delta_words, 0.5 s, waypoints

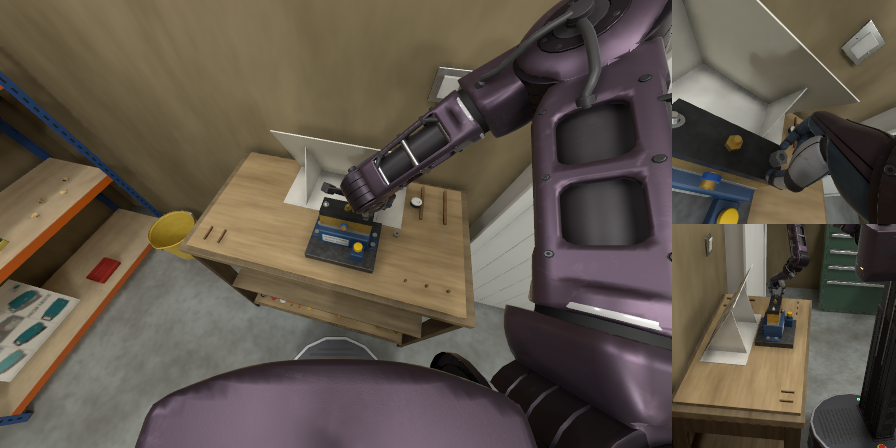R 87 459 337, 0 100 0, 52 0 85, 19, tips 13 17 105, 13 61 105, 5 37 61, -8 34 54, -18 32 49. Base. Head 0 57. Camera 653, 0 84 54, 100 0 0

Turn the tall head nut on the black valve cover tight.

R right 2 down 1 near 2 tipnear 1 ccw 64 close 1t500500500i500500500m500500502r500500501l500500501 B500500500 E500500
